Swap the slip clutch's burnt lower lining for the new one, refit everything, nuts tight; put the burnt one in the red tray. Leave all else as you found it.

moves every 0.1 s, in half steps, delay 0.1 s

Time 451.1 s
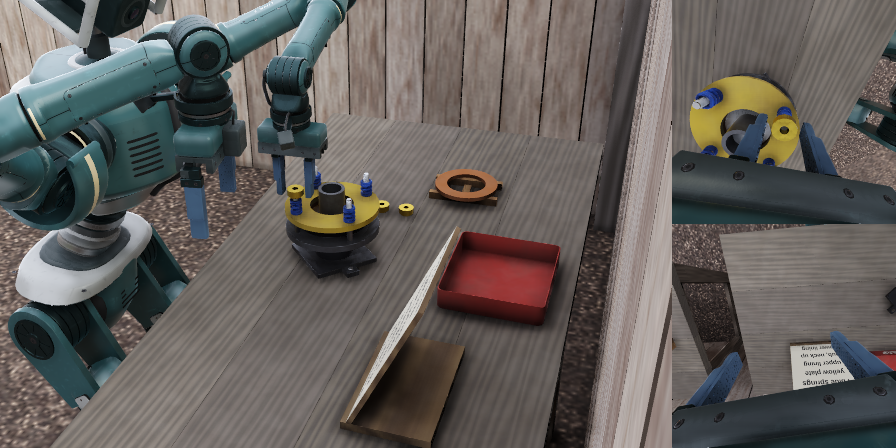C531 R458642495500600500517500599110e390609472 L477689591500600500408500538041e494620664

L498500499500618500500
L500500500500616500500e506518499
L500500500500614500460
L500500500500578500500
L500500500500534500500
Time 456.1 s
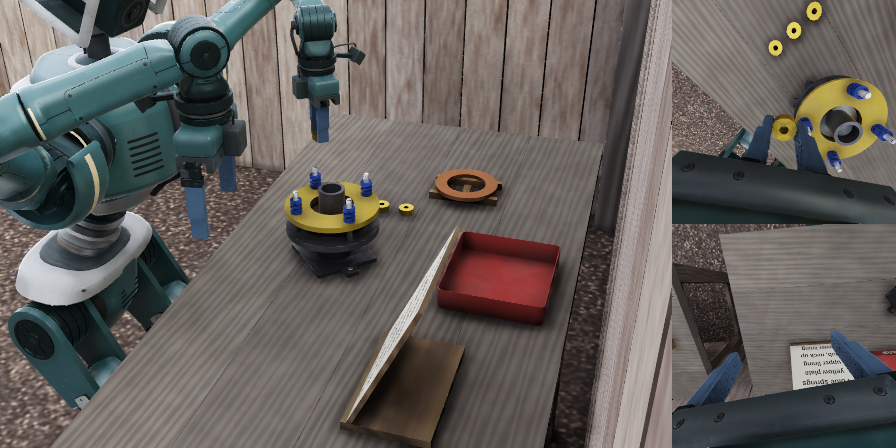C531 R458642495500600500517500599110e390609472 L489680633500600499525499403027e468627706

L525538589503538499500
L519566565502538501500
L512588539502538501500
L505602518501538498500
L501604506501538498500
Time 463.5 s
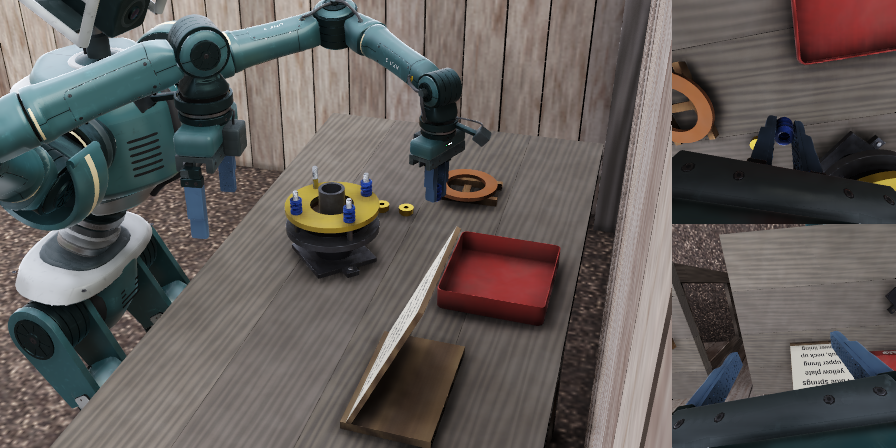C531 R458642495500600500517500599110e390609472 L541708615499600500434500425020e496640674

L500558500
L500530500
hold
hold
hold
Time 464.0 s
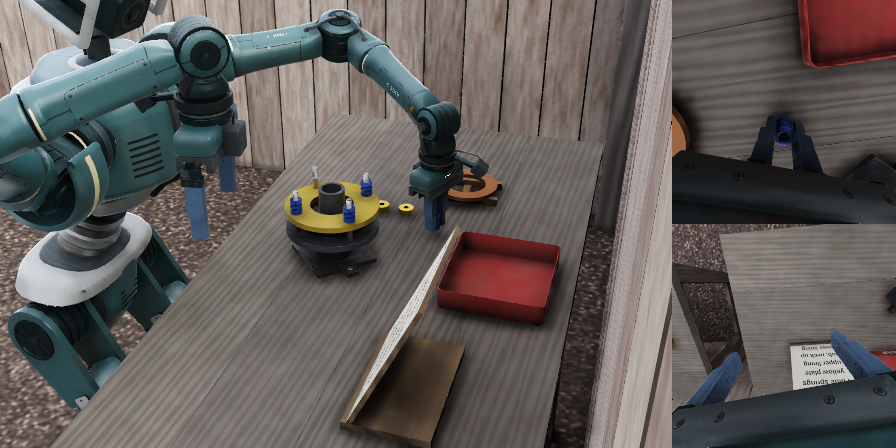C531 R458641495500600500517500599110e391609472 L541722615500600500434500425020e497645672

hold
L500508500
L500518500
L498520499
L498516499
L500508500
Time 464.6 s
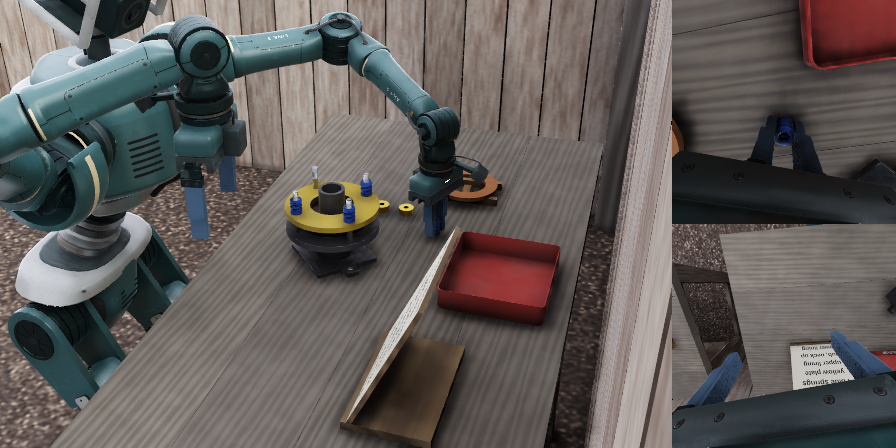C531 R458642495500600500517500599110e391609472 L541725614500600500434499425020e497646672

hold
hold
hold
L500500500500500500520
hold
hold
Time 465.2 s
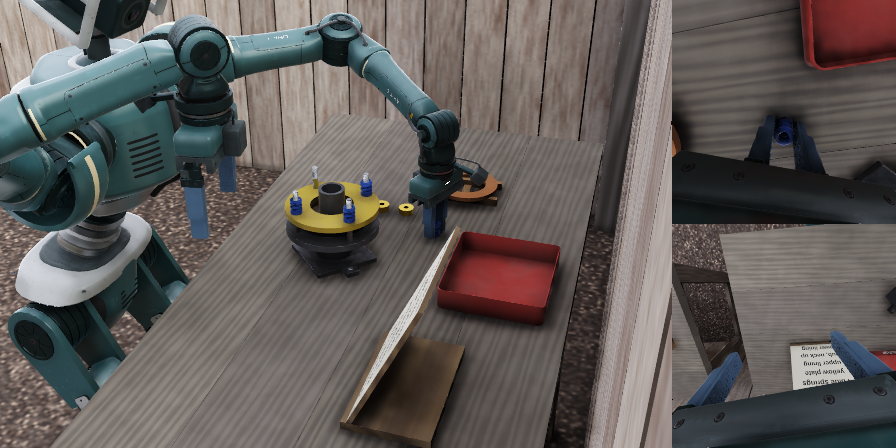C531 R458642495500600500517500599110e391609472 L541725614500600500434499425028e497647672

hold
hold
hold
L500486500
L500462500
L500432500
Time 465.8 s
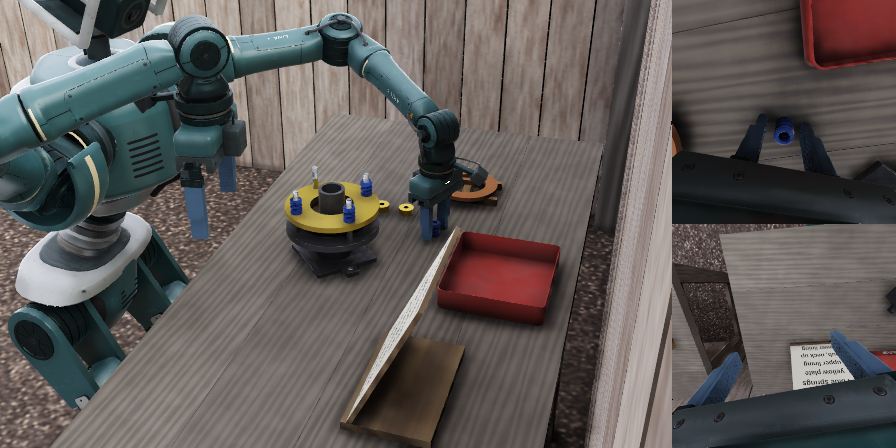C531 R458642495500600500517500599110e391609472 L541725614500600500434499425040e497646672

L498412499
L500400500
L500398500
L494398498
L483400493
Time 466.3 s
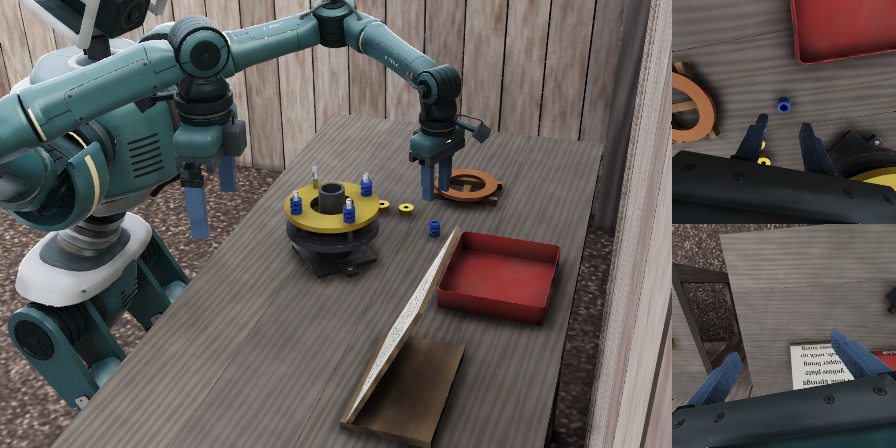C531 R458642495500600500517500599110e391609472 L541701614500600500434500425040e495637674

L461416486e487454506
L434438476e486462510
L416464471
L408486466500500500500
L403498465
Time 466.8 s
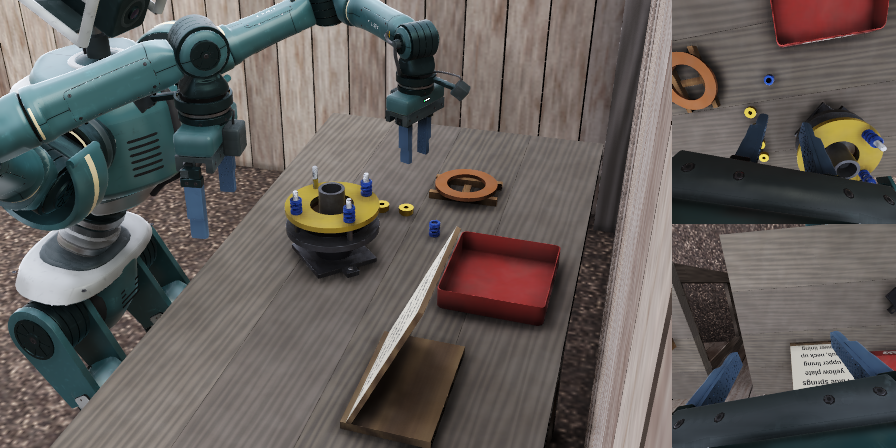C531 R458642495500600500517500599110e390609472 L528682610500600500433500425040e492628677

L402500464
L403500462
L404502463
L403502465e502478475
L402502464e502472468
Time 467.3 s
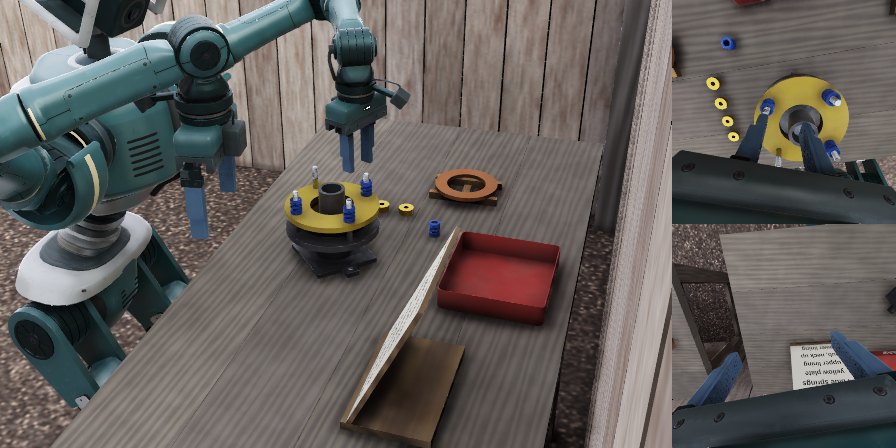C531 R458642495500600500517500599110e390609472 L502681601501600500434500425040e492625675

L403506465
L406518464
L429540473
L466564487
L492570497
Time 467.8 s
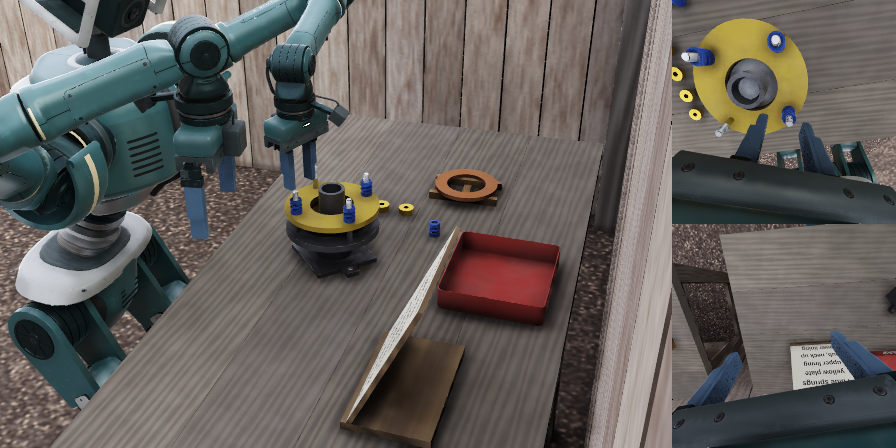C531 R458642495500600500517500599110e391609472 L477686592500600500433500425040e493620665

L500556500
L500534500
L500514500
hold
hold
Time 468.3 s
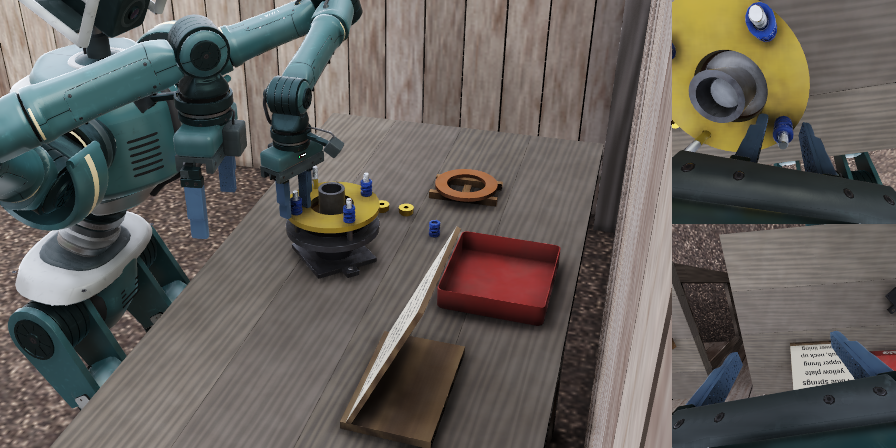C531 R458642495500600500517500599110e390609472 L476698591500600500433500425040e496625662

L502500501500500500460
hold
hold
hold
hold
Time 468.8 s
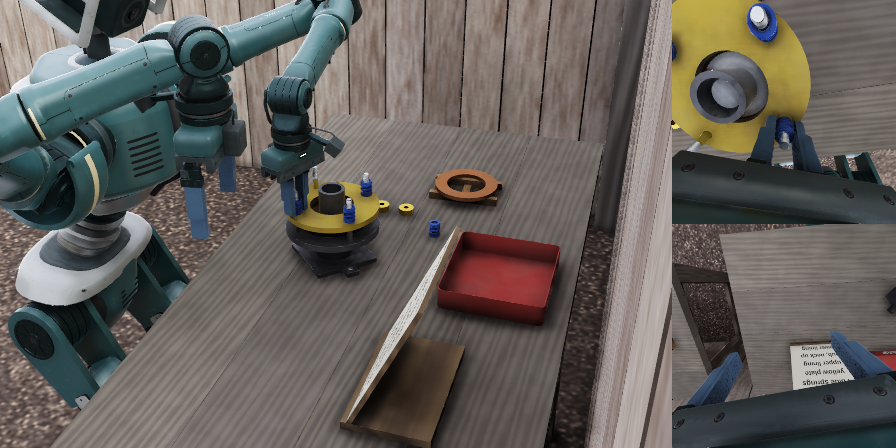C531 R458642495500600500517500599110e390609472 L476698592500600500433500425020e496626662

hold
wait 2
L500482500
L500462500
L500438500
L507424500e482462510
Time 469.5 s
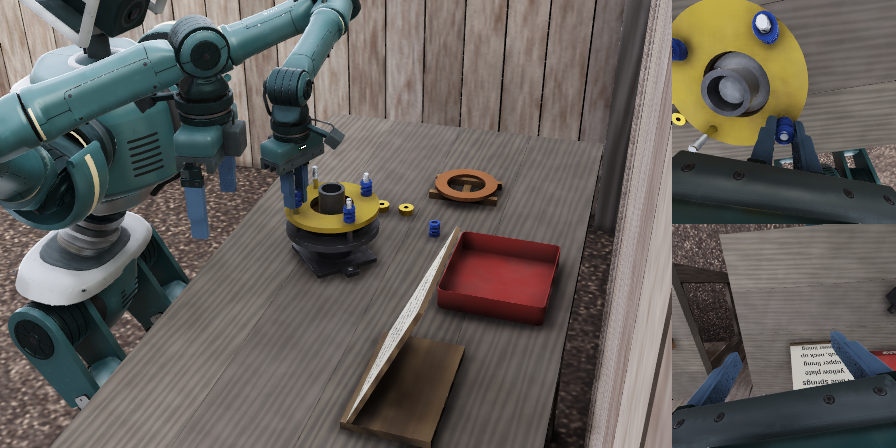C531 R458642495500600500517500599110e390609472 L476693592500600500433500425020e495624663

L537432505
L575454513
L597478521
L604492521
L605500519
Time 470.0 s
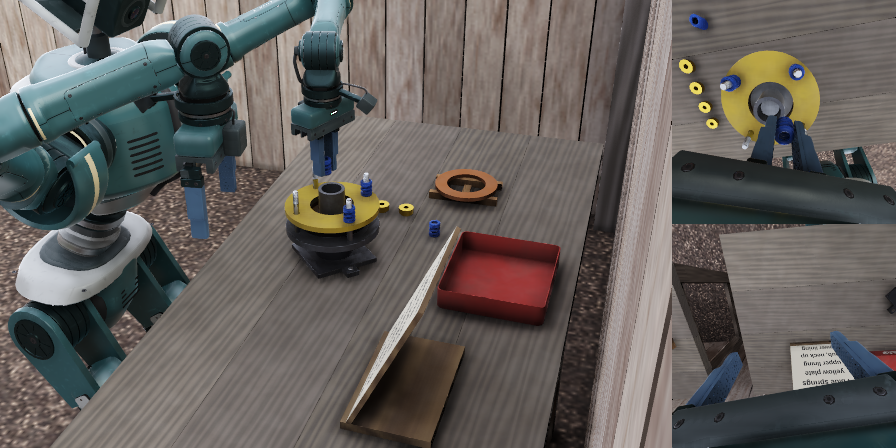C531 R458642495500600500517500599110e390608472 L493680595499600500433499425020e492621669

L607500520
L607500520
L607502520e506508492
L604512521e507508486
L598524519
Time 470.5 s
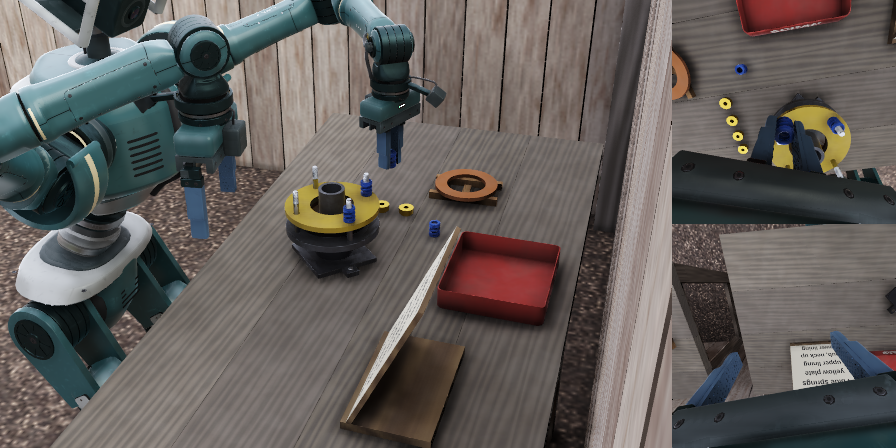C531 R458642495500600500517500599110e390609472 L521680600499600500434499425020e494625671

L579552514
L557580509
L527600503
L510606499
L501606498
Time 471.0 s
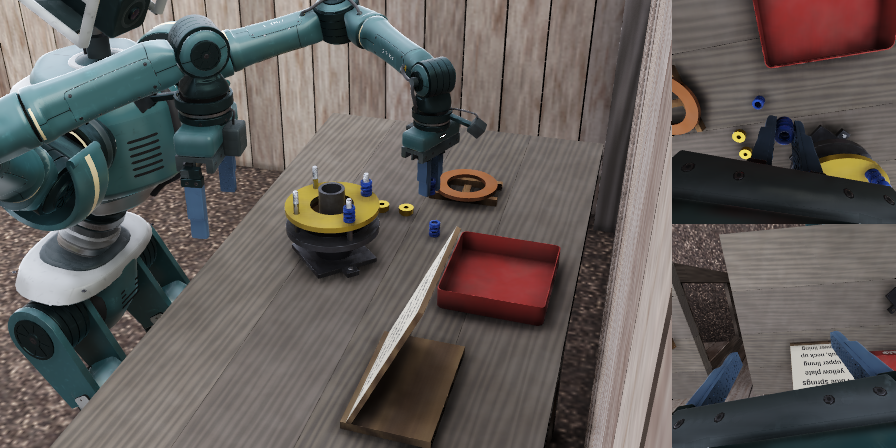C531 R458642495500600500517500599110e390609472 L537699603499600500433500425020e497634667

L498604499
L498586499
L500562500
L500532500
L500510500
